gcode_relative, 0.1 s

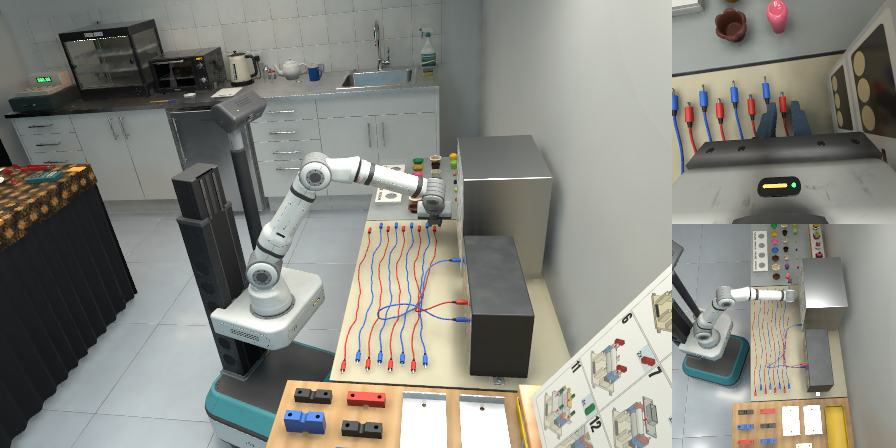R 541 380 40, -16 54 -82, 96 27 -1, 21. Base. Camera 998 -1059 909, -45 75 -49, 88 46 -11

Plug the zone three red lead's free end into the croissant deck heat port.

G91 G1 X-1.2 Y2.2 Z-2.6
